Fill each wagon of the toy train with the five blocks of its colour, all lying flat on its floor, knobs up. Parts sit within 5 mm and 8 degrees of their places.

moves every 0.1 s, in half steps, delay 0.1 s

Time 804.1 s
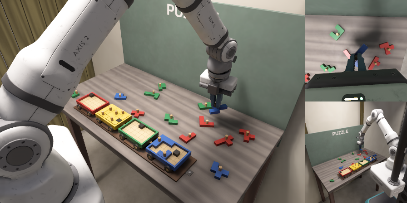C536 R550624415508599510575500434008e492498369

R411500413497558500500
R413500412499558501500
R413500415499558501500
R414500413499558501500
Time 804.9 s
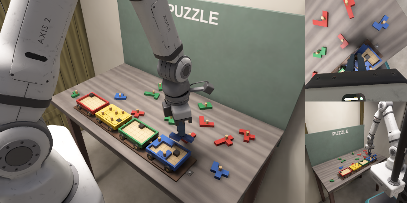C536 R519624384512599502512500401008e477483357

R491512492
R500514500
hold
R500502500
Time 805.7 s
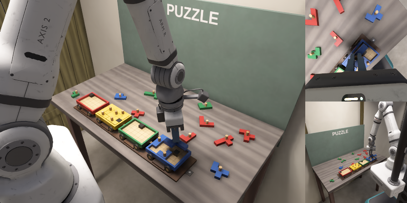C536 R516626381512599500504500400008e478484358

R503510500
R500510500
R500512500
R500512500
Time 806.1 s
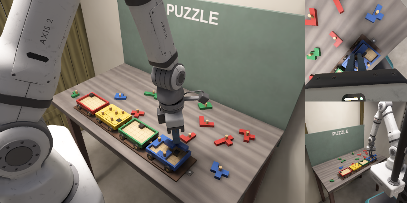C536 R516628381512599500504500400008e479485359

R500512500
R499510499
R499512499
R503512500
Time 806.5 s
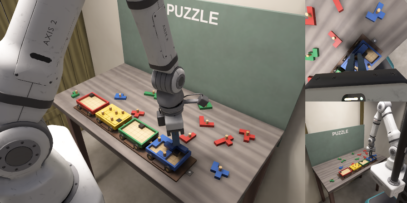C536 R516631381512599500504500400008e481486360

R503514500
R500510500
R500508500500500500510
R500504500501500499508
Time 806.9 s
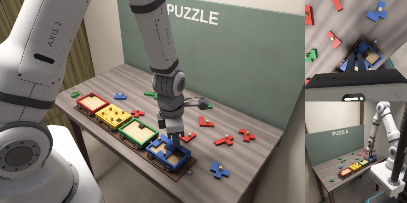C536 R517633381512599500504500400008e483488361

hold
hold
hold
hold
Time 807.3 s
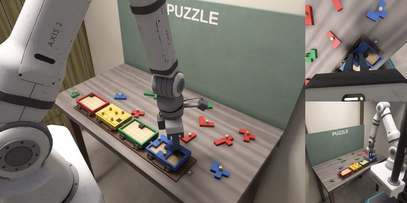C536 R517634381512599501504501400016e483488361

R500482500
R501466499
R510458493499502501500
R526466484499506504509
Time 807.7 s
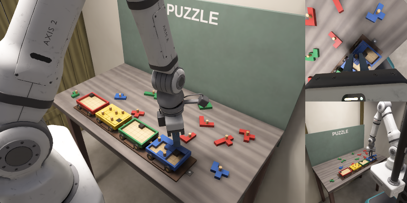C536 R517629380512599501504500400016e481486360

R553480470500514506500
R574494457500520508500
R588506448499524510500
R595516447500524511500
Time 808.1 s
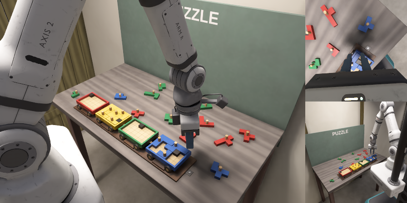C536 R531626373506600499492500400025e486486353

R591534448502522510500
R579550454502520507500
R556552467502514504500
R532538481500510503500
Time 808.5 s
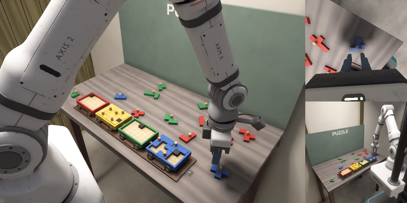C536 R545633364501600500479500402025e497494349

R514520491
hold
hold
hold
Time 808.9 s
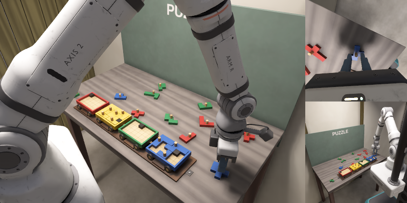C536 R548637362500600500476500403025e503498348

hold
R500510500
R499520499
R499524499
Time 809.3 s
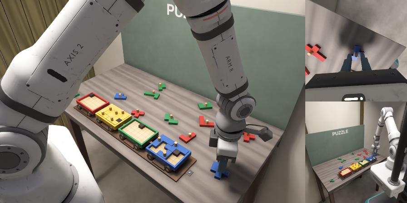C536 R548639362500600500476500403025e504499349

R500520500500500500475
hold
hold
hold
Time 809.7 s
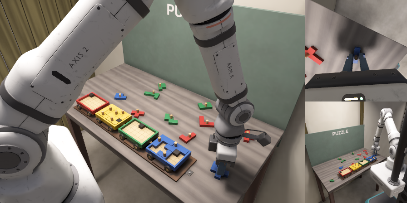C536 R548642362500600500476500403013e506501349

hold
hold
R500498500
R500482500
R494462503500496500500
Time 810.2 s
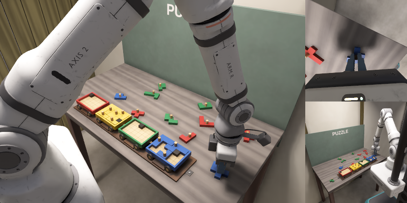C536 R548642362500600500476500403008e506501349

R475432509500480500500
R452416518500458500500
R423428529500434500500
R402456539500416500500
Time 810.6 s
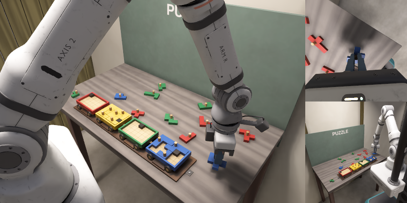C536 R544630364500600500490500401008e497493348

R388482545500406500500
R385494545501404501500
R387500544500404503500
R394500542500408503500
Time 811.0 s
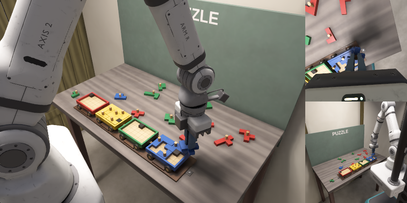C536 R523624373501600500549500413008e482484352

R415500535501426501500
R438502524501448501500
R469508512500472500500
R489512506
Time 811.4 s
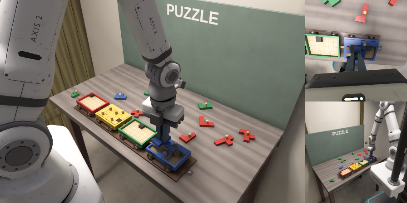C536 R504625380500600500588500452008e473481357

R499512501
R500508500501500501500
hold
hold
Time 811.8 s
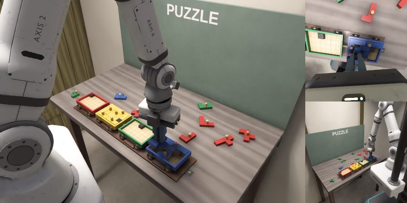C536 R503627380500600500589500454008e475482358

hold
R501502499
R500506500
R500510500
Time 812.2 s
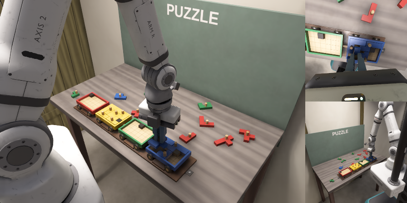C536 R503627380500600500589500454008e475482358

R500512500500498500500
R500512500
R500512500
R500512500
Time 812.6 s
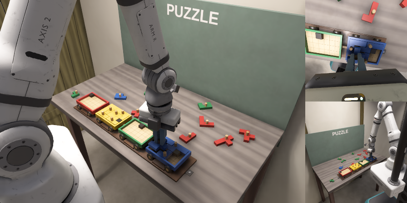C536 R503630380500600500589500455008e477484360

R500512500
R500512500
R500510500
R500510500
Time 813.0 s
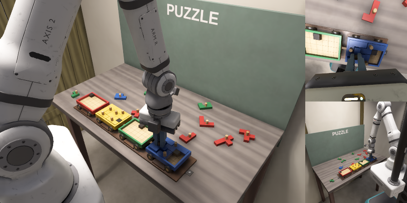C536 R503632380500600500589500455008e479485361

R500510500
R500508500499500499510
R500504500499500499508
R500502500500500500500
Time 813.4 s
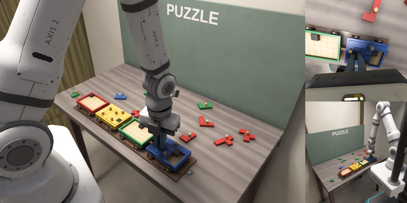C536 R504634380500600500589500455012e480487362

R500500500
hold
hold
R500482500
R499466501
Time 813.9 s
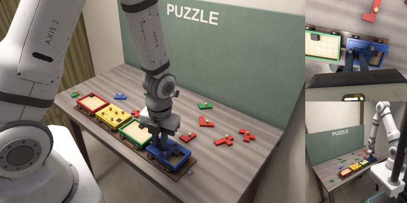C536 R504634380500600500589500455016e480487362

R492458514
R481466532500500500509
R469480564500498500500
R456492590
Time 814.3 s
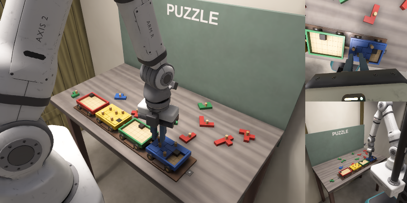C536 R502627383500600500589500454018e474483360

R448498607500496500500
R443500612500496500500
R442500616500496500500
R442500619501496501500
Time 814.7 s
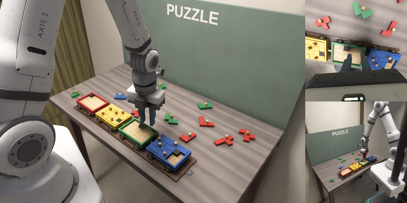C536 R491626406501600500590499457025e465485372

R442500619501496501500
R442500616501496501500
R442500616
R442502616501496501500
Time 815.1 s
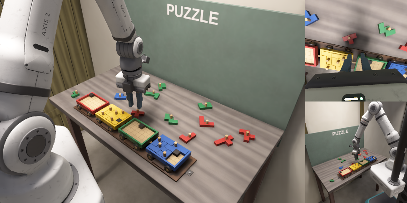C536 R480626426500600500591499459025e460488381

R444506617
R442514616501496501500
R446534609
R452552597500496500500
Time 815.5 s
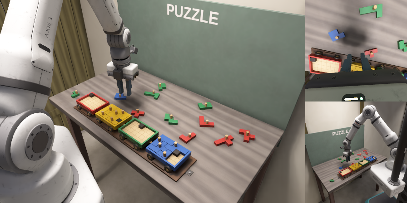C536 R467628452500600500592500461025e452498396

R466554570
R480540542
R493518516
R499506504
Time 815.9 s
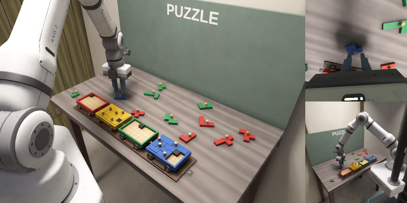C536 R461636464500600499593499463025e450507405

hold
hold
hold
R500510500
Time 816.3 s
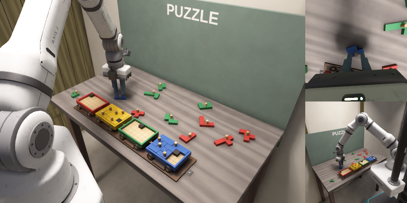C536 R460637465500600499593500462025e450508405

R501520499
R501524499
R500520500500500500475
hold
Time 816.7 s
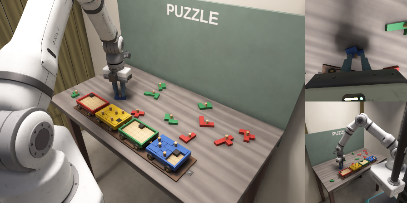C536 R461641464500600500593500462025e450510407

R500504500
hold
hold
hold
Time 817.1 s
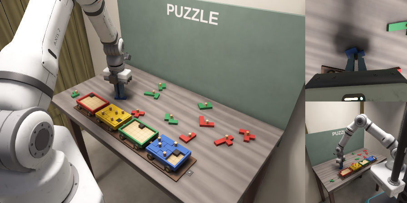C536 R461642464500600500593500462008e450510407

R500496500
R500482500
R503462494500498500500
R513434474500492500500
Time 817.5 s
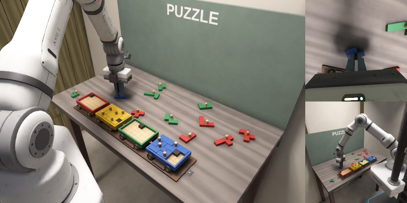C536 R461638464500600500593500463008e450508406

R530416448500486500500
R547428418500478500500
R560454394500470500500
R568482379500466500500
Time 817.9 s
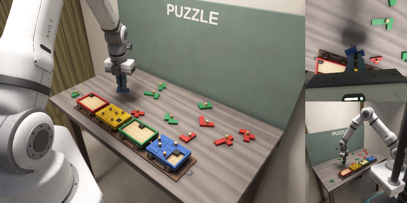C536 R468626453500600500596500474008e452498396

R570494377500466500500
R570500377499466499500
R569500378499466499500
R569500375499464499500
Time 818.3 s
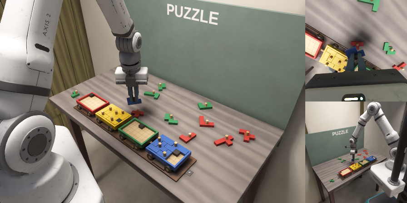C536 R482624428500600501600500497008e459489382

R570500377499464501500
R570500379500466500500
R569500378499466499500
R570500377499466499500
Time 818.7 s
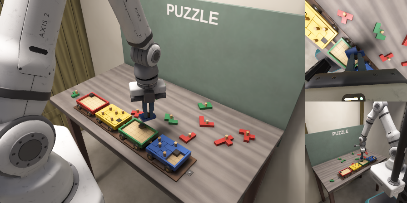C536 R497624401500600501597500524008e469483367

R570500377499464499500
R570500379499466499500
R565500385499468499500
R554502408499474499500
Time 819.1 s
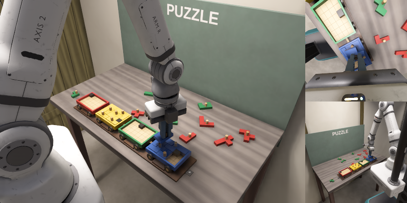C536 R511624377500600501589500546008e477482354

R541502434499480499500
R523508467
R510512487500496500500
R503512500
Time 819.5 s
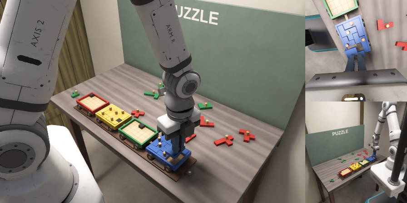C536 R517625368500600500584500554008e480482350

R500508500
hold
R500500500
hold
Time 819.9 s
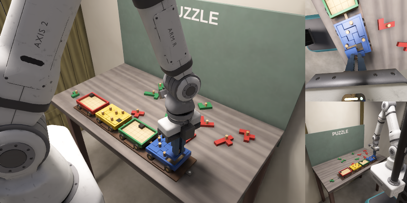C536 R517627368500600500584500554008e482483350

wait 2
R500502500
R500506500
R500510500
R500512500
R500512500
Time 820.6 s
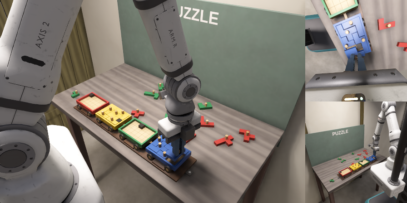C536 R517628368500600500584500554008e483484351

R499512499
R500512500
R500512500
R500512500
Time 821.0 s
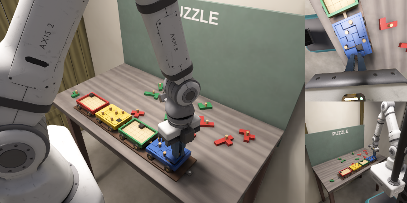C536 R517630368500600500584500554008e485485352

R499512499
R499512499
R500510500
R500506500500502500510
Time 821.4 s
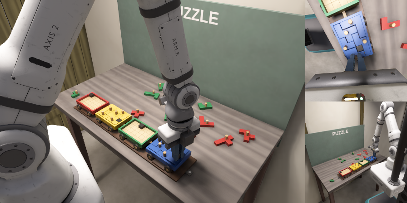C536 R517633368500600500584500554008e487487353

R500504500500502500508
hold
hold
hold
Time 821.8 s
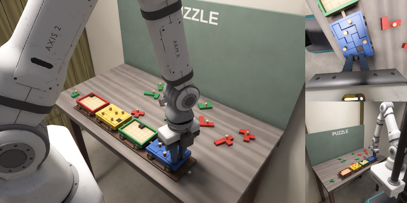C536 R517634368500600500585500553016e488488353

hold
R500482500
R501466501
R513458507
R530464518500502500509
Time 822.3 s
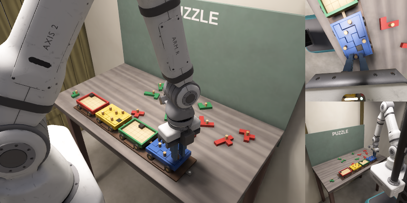C536 R517631368500600500585500553016e485486352

R557478535500506500500
R580492549500508500500
R596500558499508501500
R603502562500510500500
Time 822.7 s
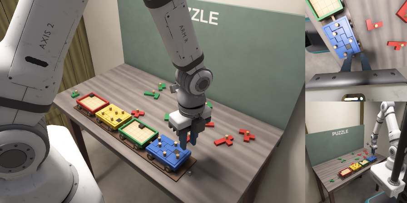C536 R527626374500600500586500551025e485486353

R604506565500510500500
R602514564500510500500
R598534560500510500500
R586552554501508499500
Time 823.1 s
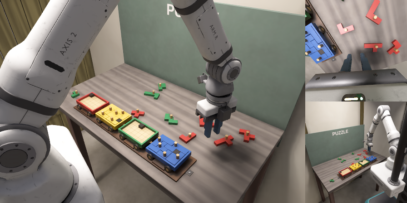C536 R547627387499600500589501545025e496496359

R560552538501506499500
R535538522
R514518508
hold
